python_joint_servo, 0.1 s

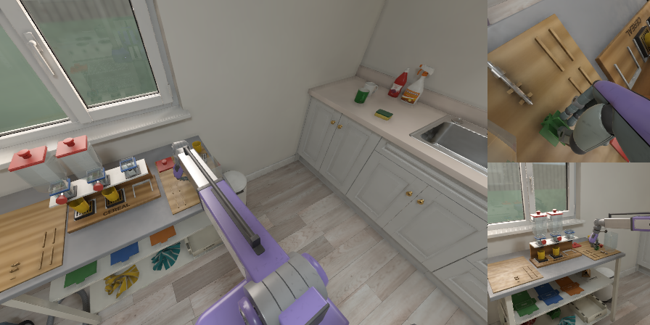R joints 3 81 229 7 -71 -96, 777 -41 50, 16 -51 -85, 9 86 -50, 8, tips 15 37 122, 23 61 122, 6 60 123, -9 32 78, -18 33 70. Torso joints 691. Base. Camera 23 124 874, 58 -41 -71, -58 -82 0
arm.servo_j([0.051, 1.412, 0.229, 0.130, -1.237, -1.670])
arm.gripper.move(0.008)
arm.move_thumb(0.015, 0.037, 0.122)
arm.move_index(0.023, 0.061, 0.122)
arm.move_middle(0.006, 0.060, 0.123)
arm.move_ring(-0.009, 0.032, 0.078)
arm.move_little(-0.018, 0.033, 0.070)
torso.move(0.691)
base.move(0.000, 0.000, 0.000)

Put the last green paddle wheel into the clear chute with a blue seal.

arm.gripper.move(0.003)
arm.move_thumb(0.015, 0.040, 0.122)
arm.move_index(0.023, 0.060, 0.122)
arm.move_middle(0.006, 0.056, 0.123)
arm.move_ring(-0.009, 0.031, 0.078)
arm.move_little(-0.018, 0.033, 0.071)
